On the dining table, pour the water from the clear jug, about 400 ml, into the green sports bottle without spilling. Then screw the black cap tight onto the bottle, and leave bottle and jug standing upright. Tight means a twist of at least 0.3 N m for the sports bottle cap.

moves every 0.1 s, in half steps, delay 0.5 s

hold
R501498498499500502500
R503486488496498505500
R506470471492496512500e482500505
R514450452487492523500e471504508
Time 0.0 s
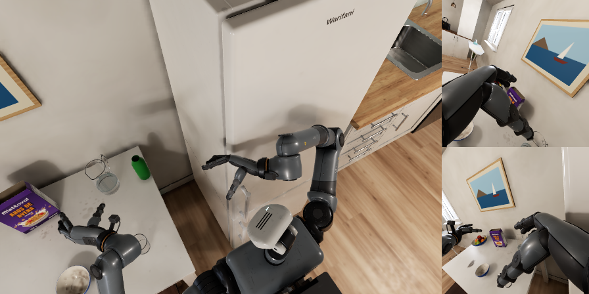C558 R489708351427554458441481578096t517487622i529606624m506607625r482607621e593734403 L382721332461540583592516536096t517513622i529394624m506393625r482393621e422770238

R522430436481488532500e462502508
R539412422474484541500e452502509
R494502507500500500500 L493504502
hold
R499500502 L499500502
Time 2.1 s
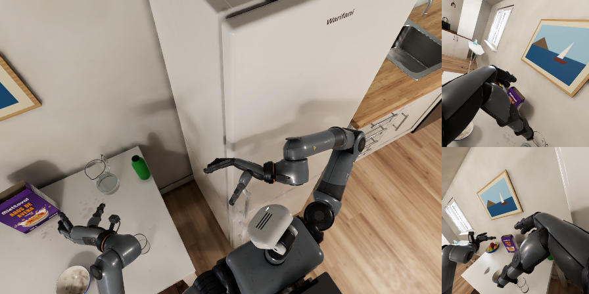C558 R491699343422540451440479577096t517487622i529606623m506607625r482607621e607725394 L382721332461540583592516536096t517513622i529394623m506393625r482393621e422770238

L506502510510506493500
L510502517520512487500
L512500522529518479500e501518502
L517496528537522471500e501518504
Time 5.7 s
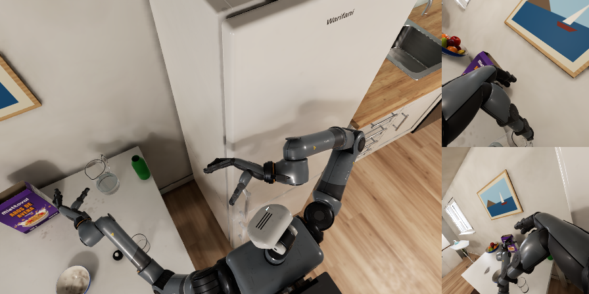C558 R491699343423540451440479577096t517487622i529606623m506607625r482607621e607725394 L336778380493509599600503507096t517513622i529394623m506393625r482393621e434814291

hold
R500508500e501508498 L500506500e500508500
R500522500e501522498 L500522500e500522500
R500536500e500536500 L500536500e500536500
R499540502e500542500 L500542500e500542500
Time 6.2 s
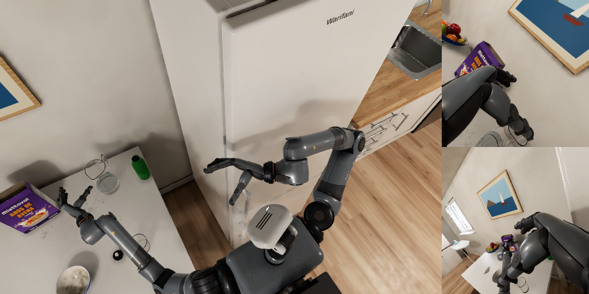C558 R491699343423540451440479577096t517487622i529606623m506607625r482607621e607725394 L336779381494509599600500506096t517513622i529394623m506393625r482393621e434814291

R499536502e500538500 L500536500e500538500
R500522500e500524500 L500520500e498524499
Re500508500 Le498508499
hold
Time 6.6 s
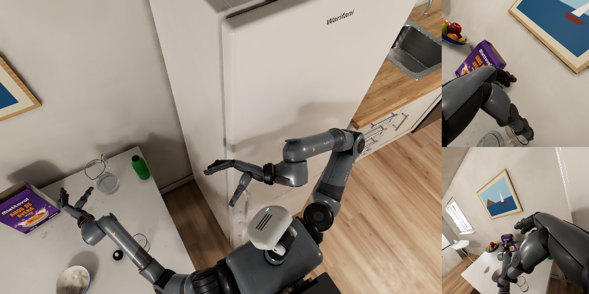C558 R491703343423540451440479577096t517487622i529606623m506607625r482607621e607729394 L336784381494509599600500506096t517513622i529394623m506393625r482393621e434819291

hold
hold
hold
Lt500501500i500498500
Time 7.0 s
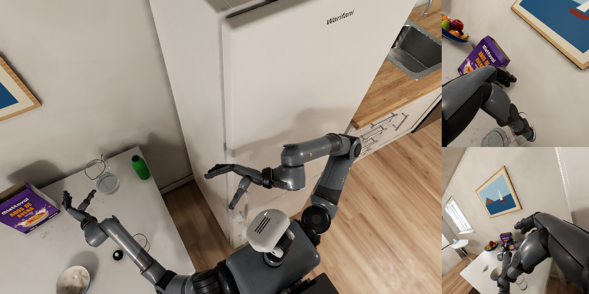C558 R491708343422540451440479577096t517487622i529606623m506607625r482607621e607734394 L336789381494509599600500506096t517513622i529394623m506393625r482393621e434824291

Lt500507497i501492496m500495498r500498499
Lt500515492i502486492m500487492r499492495
Lt500519488i502481487m500484489r498485491
Lt500516489i502481485m500485489r498484489
Lt500510492m500491493r498485488
Lt500505495m500492493r499491492
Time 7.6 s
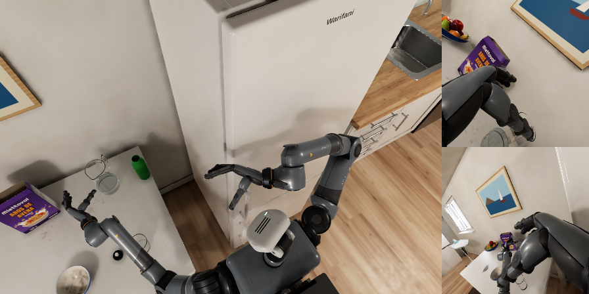C558 R491708343423540451440479577096t517487622i529606623m506607625r482607621e607734394 L336789381494509599600500506096t517514622i529393623m506393625r482393621e434824291

Lr499494495
hold
L501506504r500499499
L500518508
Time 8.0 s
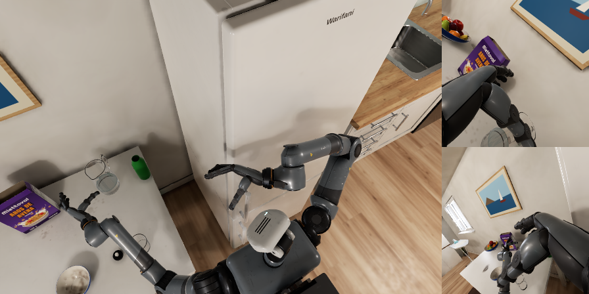C558 R491708343423540451440479577096t517487622i529606623m506607625r482607621e607734394 L336789381494509599600500506096t517533610i531374610m506375613r480377611e434824291

L498534516
L496550522
L496564530498500499500
L494578536
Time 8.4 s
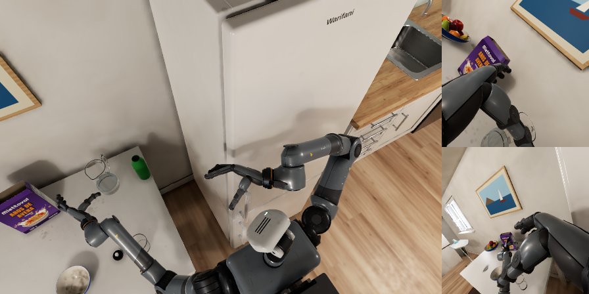C558 R491708343423540451440479577096t517487622i529606623m506607625r482607621e607734394 L336789381494509599600500506096t517536606i532370607m506369607r479369604e434824291

L494584542
L493580546
L496570553498500499500
L496552559
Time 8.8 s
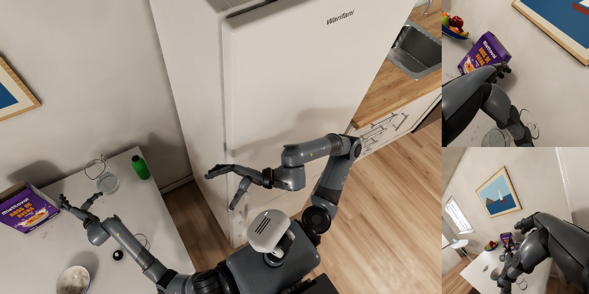C558 R491708343422540451440479577096t517487622i529606623m506607625r482607621e607734394 L336798385495509599600500505096t517536606i532370606m506369607r479369604e436825293

L497536562
L497522562
L497512562
L499506562
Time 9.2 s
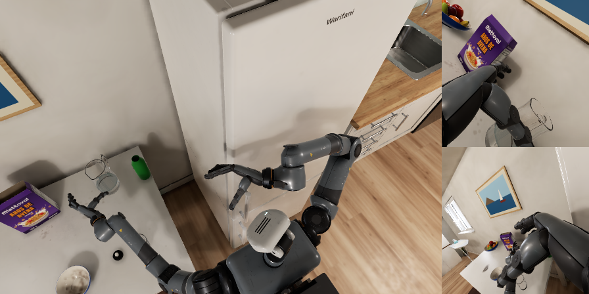C558 R491708343422540451440479577096t517487622i529606623m506607625r482607621e607734394 L334815394495510599600500505096t517536607i532370606m506369607r479369604e436823300

L500504560500502500500
L502504561
L504502559498502499500
L504502545
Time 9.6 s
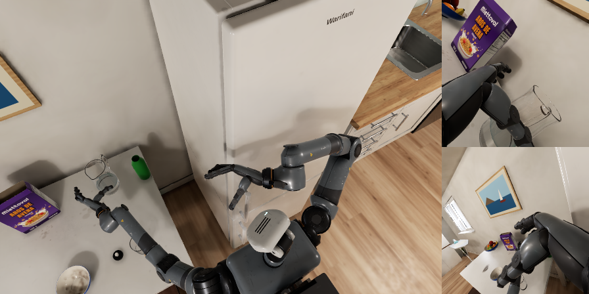C558 R491708343422540451440479577096t517487622i529606623m506607625r482607621e607734394 L333822407495510599600500505096t517536607i532370606m506369607r479369604e433816311

L490498514500498500500e483444524
Le491472510
hold
L502502501498500499500
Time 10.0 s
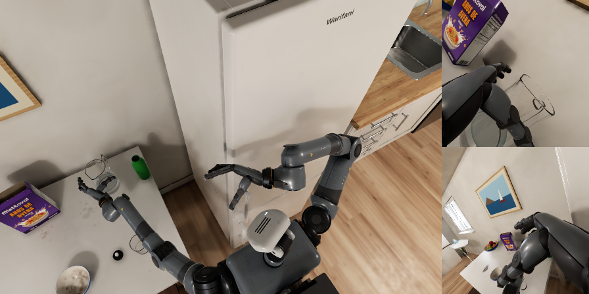C558 R491708343422540451440479577096t517487622i529606623m506607625r482607621e607734394 L334823421496510599600500504096t517536607i532370606m506369607r479369604e429804321

hold
hold
L502500501
hold
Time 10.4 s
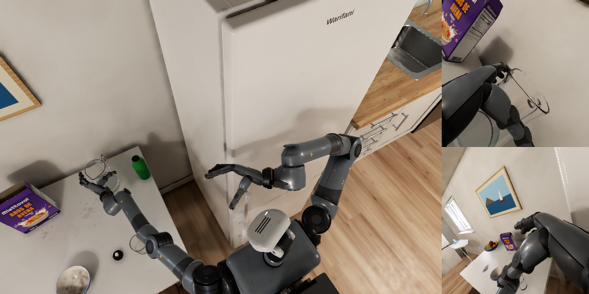C558 R491708343422540451440479577096t517487622i529606623m506607625r482607621e607734394 L332823424495510599600500505096t517536607i532370606m506369607r479369604e427797324

hold
hold
hold
hold
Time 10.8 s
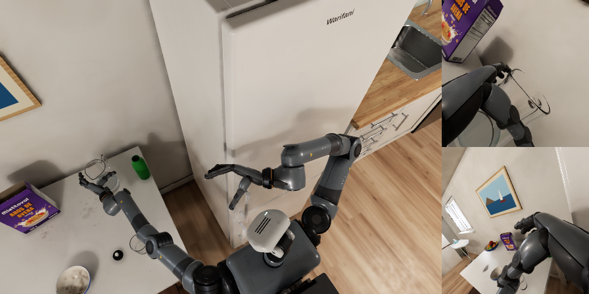C558 R491708343423540451440479577096t517487622i529606623m506607625r482607621e607734394 L332823424495511599600500505096t517536607i532370606m506369607r479369604e427797324

L502500501
hold
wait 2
Lt500495504i499506505m500506505r501506505
L497498497t500491508i499512509m500511509r501511509
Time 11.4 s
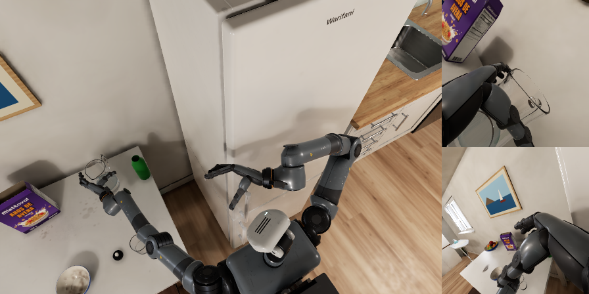C558 R491708343423540451440479577096t517487622i529606623m506607625r482607621e607734394 L333823424495511599600500505096t517536607i532370606m506369607r479369604e427797324

Lt500488509i499512509m500511509r501512510
L497496497t500488508i499511509m500511509r501511509
Lt500490505i499510507m500511508r501512508
L497498497t500501500i499512507m500512507r501513506
Lt500507495i498514505m500513504r501514504
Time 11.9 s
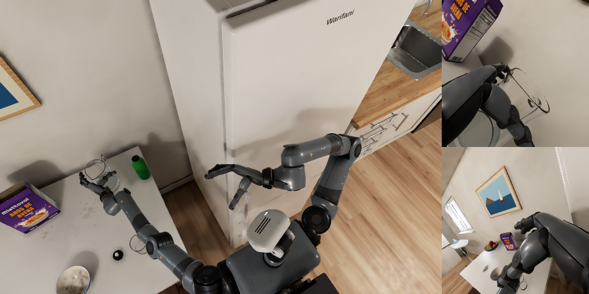C558 R491708343422540451440479577096t517487622i529606623m506607625r482607621e607734394 L332823424495511599600500505096t517532610i531376611m506374612r480375609e427797324

Li499513503m500513502r501512502
R500500500 Lt501504497i499509501m500511500r501511500
Li499509500m500512500r500499500
Li499512500m500512500r500498500
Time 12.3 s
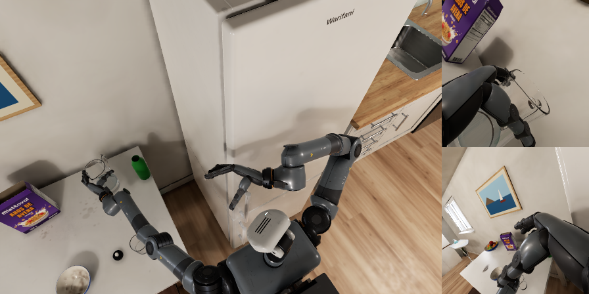C558 R491708343422540451440479577096t517487622i529606623m506607625r482607621e607734394 L332822424495511599600500505096t516524616i530390621m506389623r482390619e427797324

Li500503501m500501501r500502501
Lt500490506i500504501m500502500r500502501
Lt499480511i499510501m500505500r500504501
L503498503t499473513i499517501m500509500r500504500
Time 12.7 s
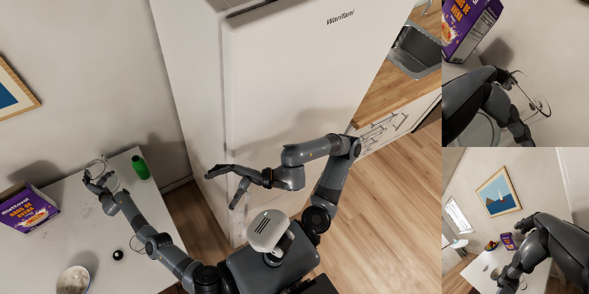C558 R491708343423540451440479577096t517487622i529606623m506607625r482607621e607734394 L332823423495511599600500505096t516531611i528404624m506403624r483399621e427797323

L504490507500502500500t500477510m500510500r500504500
L501482504t500479508i499518500m500512499r500505501
L499476502t501481507r500506501
L499470498i499518500
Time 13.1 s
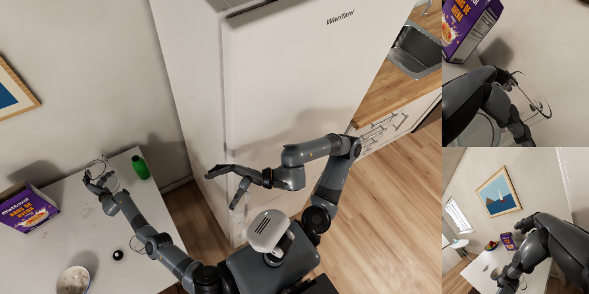C558 R491708343423540451440479577096t517487622i529606623m506607625r482607621e607734394 L332822423495510599600500505096t516528614i528407625m506404625r483400622e427797323

L499472496501498502500t504480509i499517500m500511500
hold
L503480497t506481508r500506501
L502482499
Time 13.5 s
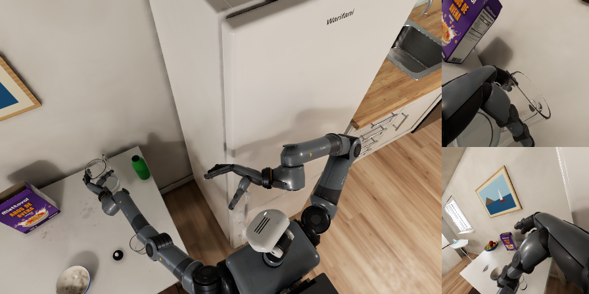C558 R490709344423541451440479578096t517487622i529606623m506607625r482607621e607734394 L332821424496511599600499504096t513526615i528408625m506405625r483400621e427799323

hold
L504490499t506482508r500506501
L510486501502498501500
L510488493502492501500
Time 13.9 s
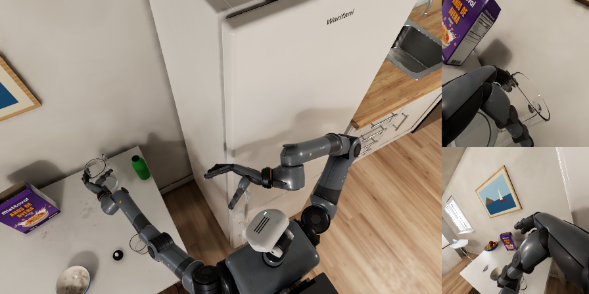C558 R491708344423541451440479577096t517487622i529606623m506607625r482607621e607734394 L331819424495511599600500505096t513525616i528409625m506406625r483401621e429801323

L514492481501484498500
L516494471500478500500t504485506r499505501
L520494466500472500500
L525492463500466500500
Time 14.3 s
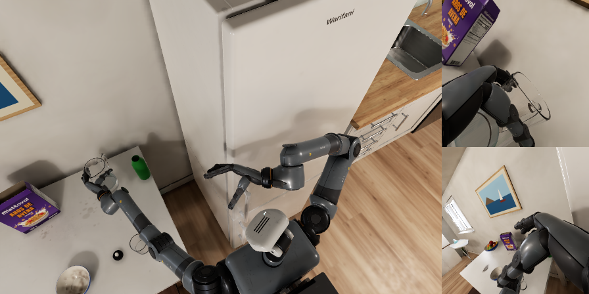C558 R490709344423541451440479577096t517487622i529606623m506607625r482607621e607734394 L332818424494510599600500505096t515524616i528408625m506405625r483401621e430802324

L531494465500464500500
L534496468498464499500t504485507r499505501
L534490468498464499500
L537488471499464502500
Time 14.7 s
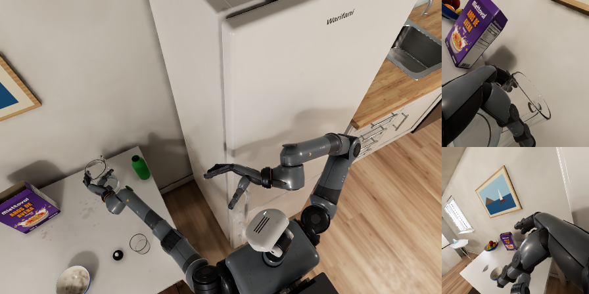C558 R490709344423541451440479577096t517487622i529606623m506607625r482607621e607734394 L334817418476510597597500524096t516526615i528408625m506406625r483401622e445808332

L537488471499464502500e531406544
L533484472500464500500t504487506r499504501e516404533
L530480473500464500500r499504501e504414524
L530480473499462502500i499516500m499509500r499504501e494428515
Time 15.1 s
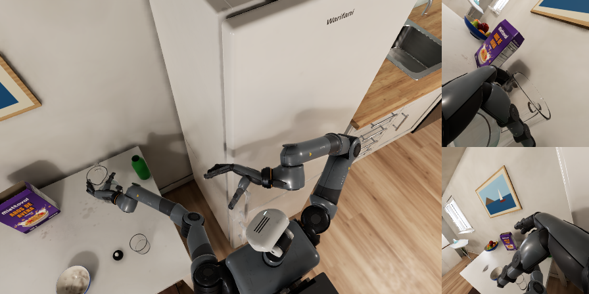C558 R491709344423541451440479577096t517487622i529606623m506607625r482607621e607734394 L338818409453511588588500547096t516525616i528409625m506406625r483401622e462797348

L529480471501462502500i499516500m499509500r499504500e492438508
L525478470501462502500t504488506i499516500m499509500r499503500e485444502
L526480468501462502500i499516500r499503500e482454499
L524478467501462502500i499515500m499508500r499504500e488472499
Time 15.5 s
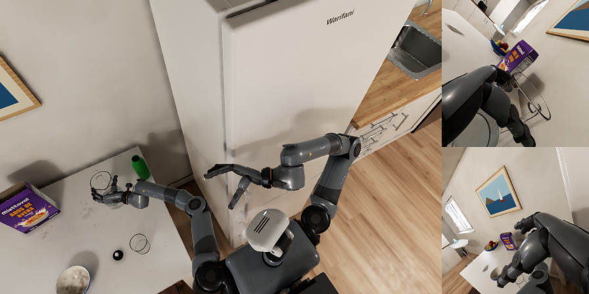C558 R491709344423541451440479577096t517487622i529606623m506607625r482607621e607734394 L343819401431511572572500569096t516525616i528409625m506406625r483402622e467779355

L524480467501464502500t504485507i499515500m499508500r499504500
L522480467503462503500t504485506m499509499r499504500
L522482465503462503500m499509499r499505501e494504498
L522484465501462502500m499508499r499504501e494514498
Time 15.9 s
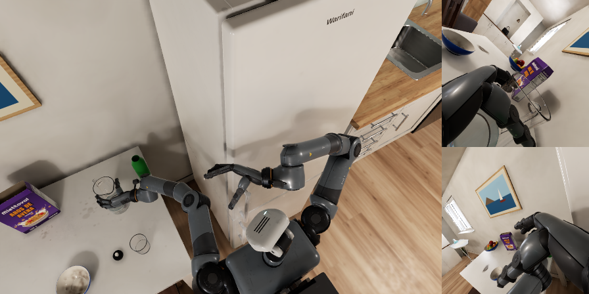C558 R491708344423540451440479577096t517487622i529606623m506607625r482607621e607734394 L348818393413511549549500587096t516526616i527411625m506408625r483403622e464768356

L520484464501462502500t504484508m499508500r499504501e495516496
L520484464503462503500t504485507m499509500r499504500e493520496
L521486462503462503500i499516499m499509499r499504500e489524495
R505498497 L522488465501464502500t503484506i499515499m499508499r499504500e483520493
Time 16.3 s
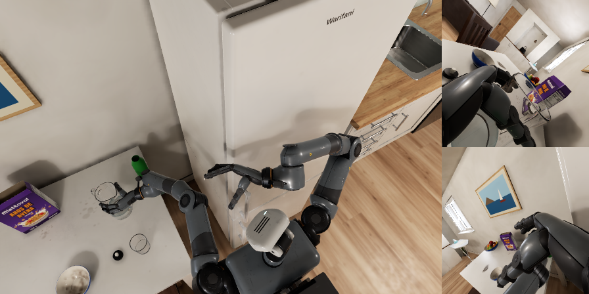C558 R491709344423541451440479577096t517487622i529606623m506607625r482607621e607734394 L353818384403510523523500597096t516528615i527411625m506408625r483404622e463768355

L522488465501464502500t503485506i499516499m499509499r499505501
L520488464501464502500r499506501
L515488469501470502500t502488504i499519499m499511499r499507501
L513492475501476502500i499519500m499511500r499506501
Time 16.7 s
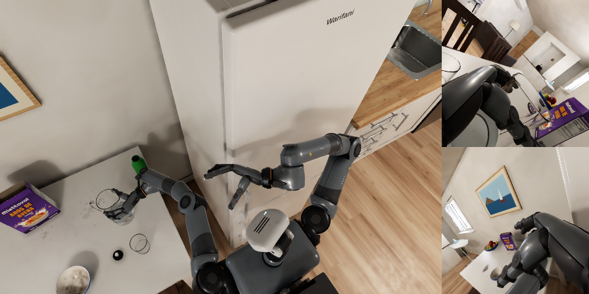C558 R491709343423541451440479577096t517487622i529606623m506607625r482607621e607734394 L358818375401509494494498600096t516525617i527411625m506408625r483404622e462773355

L509500482501484502500i499519500m499511500r499506501
L505512489501490502500i499519500m499512500r499507501
L504516495t501489504i499520500r499507501
L503514497i499520500r499507501
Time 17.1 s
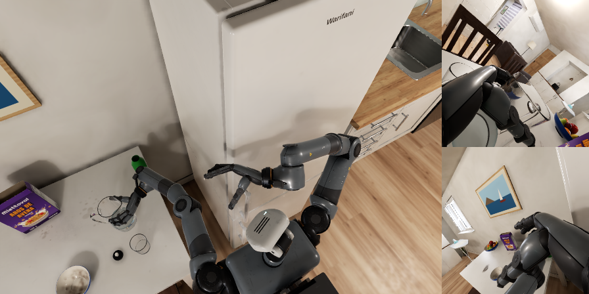C558 R491708343423541451440479577096t517487622i529606623m506607625r482607621e607734394 L362817367405509469469498595096t516521619i528409625m506407625r483403622e455776352

L502506499i499519499m499512499r499506501
Li499518499m499511499r498506501
Li499518500r498505501
L498500499i499518500m499510500r498505501
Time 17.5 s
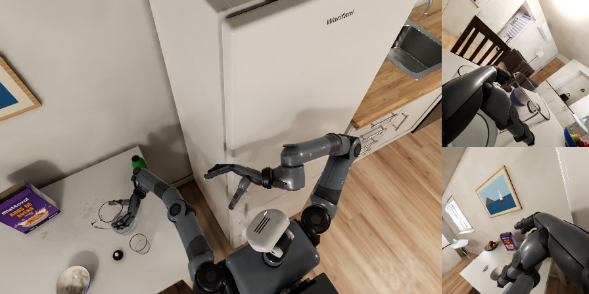C558 R491708343423541451440479577096t517487622i529606623m506607625r482607621e607734394 L364821364408508461461497592095t516519619i528409625m506406625r483402622e450780349

L498504499t500488504i499516500m499509500r499504501
R507490498497500503500 Lt500495502i500507500m500504500r499502500
R518478497492498506500 L498506499t500501500i500501500m500501500r500500499
R528460495487496509500 Lt499503498i500499500m500499500r500499500
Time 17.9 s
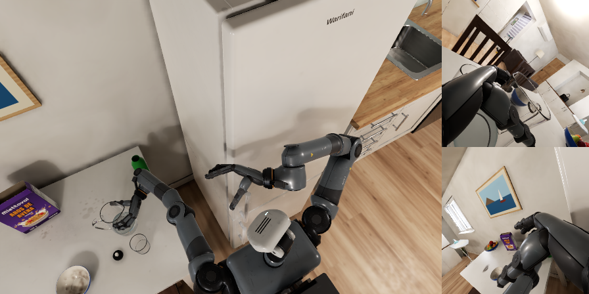C558 R491708343422540451440479577096t517487622i529606623m506607625r482607621e607734394 L364821364408508461461497592096t517522618i528409625m506407625r483403622e449781349

R539444494482494514500 L499506498t499504498r500499500
R553434496477494516500 Lt499505497i500500501m500499500r500499501
R563430499472492519500 L499504498t499505497i500498501m500497500r500497501
R570428503469492520500 Lt500506496i501491499m500485498r499490497
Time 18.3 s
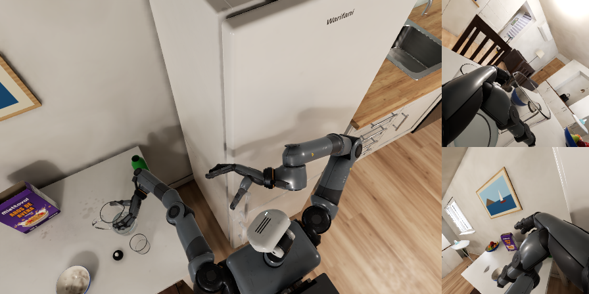C558 R493706343422537450441480578096t517487622i529606623m506607625r482607621e608735394 L364822364408508462461497592096t518521619i528407625m506405625r483401622e448782348

R573430506470492519500 Lt500509493i502477491m500480494r499486494
R578436511472490519500e512548510 Lt500512489i502478490m500482492r498485492
R582444519471490521500 Lt500510488i502478486m500482487r498482488
R584450526469490520500 L506498502t501506492i502484488m500484488
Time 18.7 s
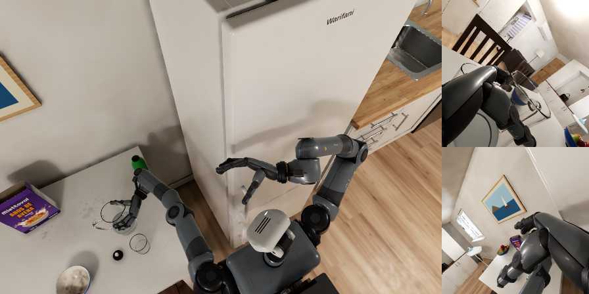C558 R504692342421519442439486578096t517487622i529606623m506607625r482607621e615740391 L364822364408508462461497592096t517526616i528405625m506403625r483399622e448782348

R586454526471490521500 L519490507t501504493m500489492
R590458527471488521500 L532480511m500494496r499494495
R591464530472488519500 L543470516
R592470536472490519500 L540450522494502500500t499503497m500499499
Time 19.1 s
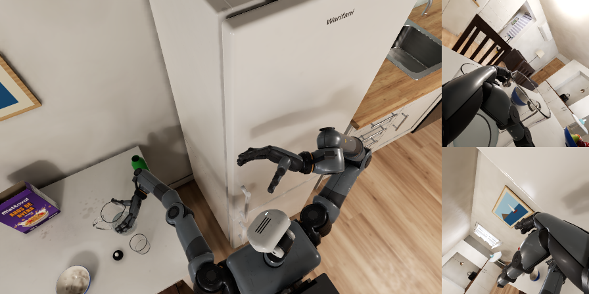C558 R521677345424493436436493577096t517487622i529606623m506607625r482607621e619749392 L364822364408507462461497592096t517537606i531381615m506381616r481381613e448782348

R593476539471490521500 L523428521485504502500t499503498e539462517
R593482539473488522500 L498414516481506501500e520460512
R591484538473488522500 L474406511481510503500t500501500e510458507
R589490539473490522500 L448412502485516502500e509460505
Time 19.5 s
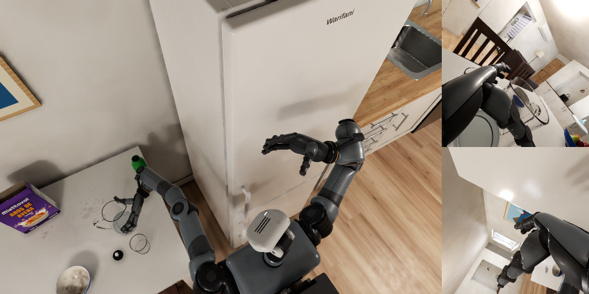C558 R541667351432468434431500572096t517487622i529606623m506607625r482607621e618761395 L370818366408508462461497592096t518535608i532370607m506369608r480370605e456777352

R591498540473490522500 L430424491493522502500e509458505
R592502541473488523500 L420438482503528503500e513460504
R592506542475488524500 L414454474510532503500e513460499
R592510542475488524500 L415468470516534502500e504462499
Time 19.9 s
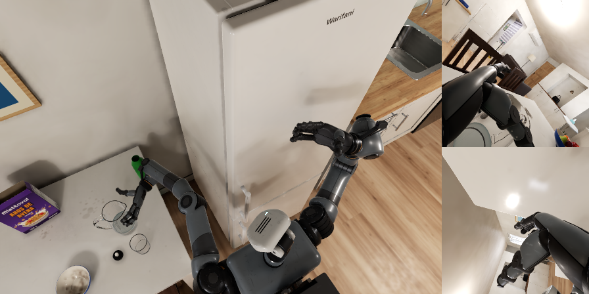C558 R562662360444444439425502566096t517487622i529606623m506607625r482607621e616772396 L371800370406502466466508594096t517537606i532370607m506369607r480369604e462768355

R591514540475490524500 L421480472520534502500e499466498
R589518538475490524500 L427488471522532504500e495478496
R589524538476488526500 L433492473521532506500e491484495
R587528539476488526500 L436494478521532506500
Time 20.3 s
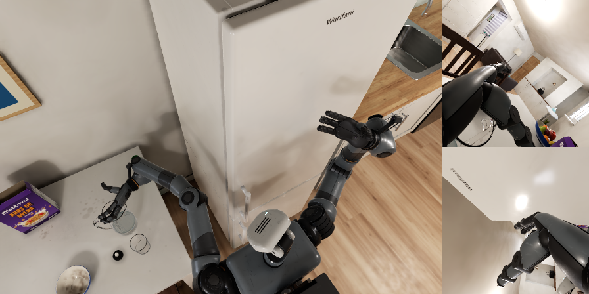C558 R583662370460424448420502560096t517487622i529606623m506607625r482607621e614783395 L354785367401500484484508598096t517536608i532370607m506369607r480369604e464760356

R585530538476488526500 L439498481521532506500
R583534536476488526500 L444500484519534507500
R580538535478490527500 L449500490518534509500
R576540534477490529500 L453500497516534511500e484542498
